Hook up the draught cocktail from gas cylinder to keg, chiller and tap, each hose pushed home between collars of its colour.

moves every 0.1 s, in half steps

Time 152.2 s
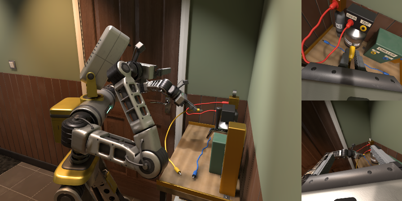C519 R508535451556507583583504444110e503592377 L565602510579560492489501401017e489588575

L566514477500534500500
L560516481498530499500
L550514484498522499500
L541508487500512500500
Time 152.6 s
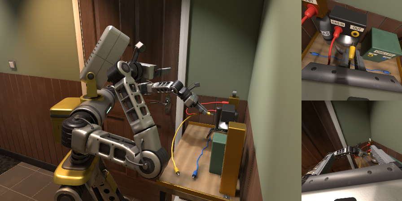C519 R508535451556507583583504444110e503592377 L580605504575560471464500407017e493590572

L526504492
L512502496
hold
hold
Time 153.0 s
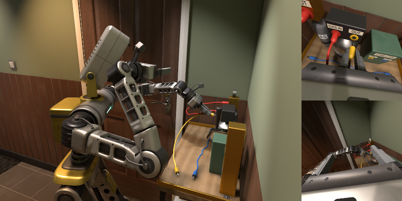C519 R508535451556507583583504444110e503592377 L584606503574560470462501407017e495590570

hold
hold
L509500499
L517498495497502501500
L520498490
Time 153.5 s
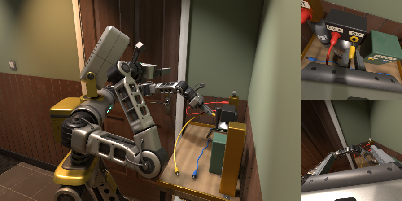C519 R508535451556507583583504444110e503592377 L585606502574560470462500407017e496590569

L520498490
L520500490501500498500
L522500491
L522500491
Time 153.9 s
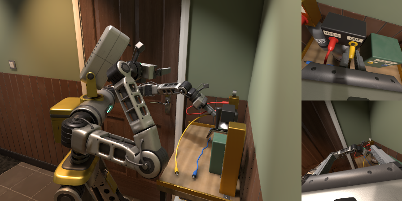C519 R508534451556507583583504444110e503592377 L590606500574560469462500408017e499590566

L524498492499500497500
L531498490500500494500
L531498490503498492500
L534498489510498489500
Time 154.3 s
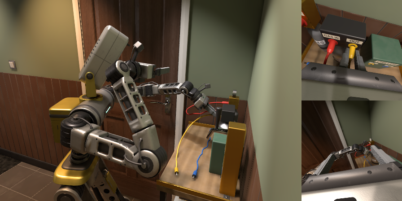C519 R506534451556507583583504444110e503592377 L592606500574561471462502408017e500590563

L536498487516500484500
L536498487519500483500e512488483
L532498488521500484500e512488483
L522498493513500488500
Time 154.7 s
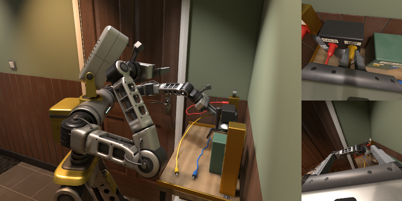C519 R507534451556507583583504444110e503592377 L593606499578559480463519409017e502588561

L511500498505500493500
L502500501501500496500
L492502504503500499500
L492502506502500501500
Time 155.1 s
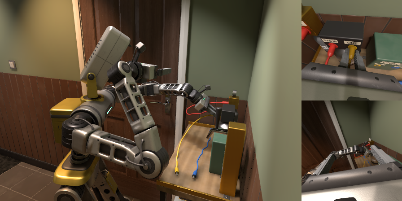C519 R508535450556507583583504444110e504592377 L593606499579558481463520409017e502588562

hold
R497498503 L492500506
hold
L497498501500500500500
hold
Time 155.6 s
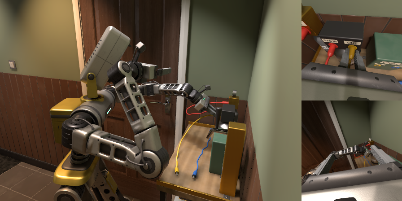C519 R508535451556507583583504444110e504592377 L593606499579558481463520409017e502588562

hold
hold
R498500499 L500500500
hold
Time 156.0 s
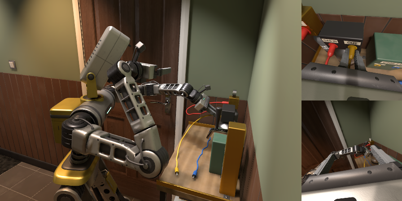C519 R508534451556507583583504444110e504592377 L593606499579558481463520409017e502588562

hold
hold
L500500500500500500512
hold
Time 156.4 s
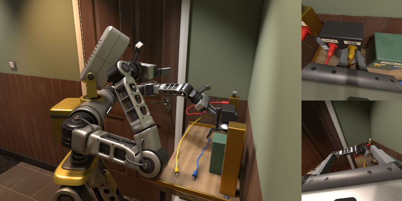C519 R508534451556507583583504444110e504592377 L593606499579558481463520409029e502588562

hold
hold
L500500500500500500512
L490496503
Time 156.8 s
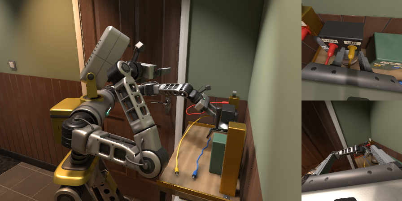C519 R508534451556507583583504444110e504592377 L593606499579558481463520409041e502588562

L476490508501500503500
R500500500 L458482506501504503500
L443478499499508502500
L433492480497514503500
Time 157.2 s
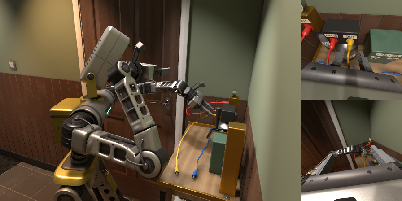C519 R508534451556507583583504444110e504592377 L583602499577559478459520411041e498587566

L427512461494524504496
L426534446494530504500
L426548440494532504500
L426556438494534506500
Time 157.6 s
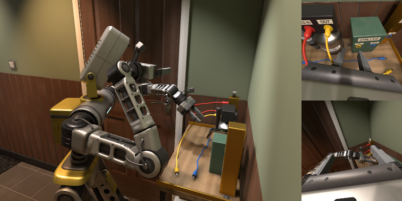C519 R508534451556507583583504444110e504592377 L566610487568560459440515422037e494590571

L428560439494536506500e489520507
L430562439494536506500e492518504
L431562437494536506500
L432562436495534507500
